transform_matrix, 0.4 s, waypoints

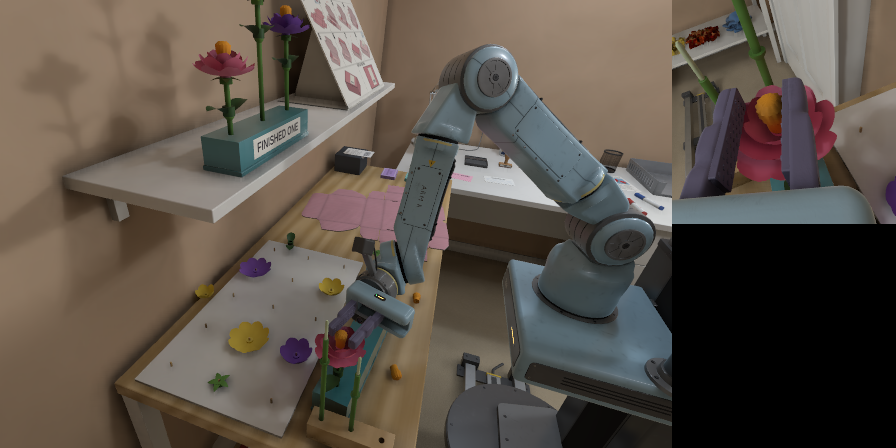R 486 398 154, 31 95 -6, 95 -31 1, 25. Base. Camera 390 753 535, 25 -83 -50, -95 -32 6
matrix: 0.008 0.951 0.309 0.486 0.057 -0.309 0.949 0.398 0.998 0.010 -0.057 0.154; gripper: 0.025
base: 0.000 0.000 0.000

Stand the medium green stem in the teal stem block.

matrix: 0.007 0.951 0.309 0.487 0.058 -0.309 0.949 0.392 0.998 0.011 -0.057 0.166
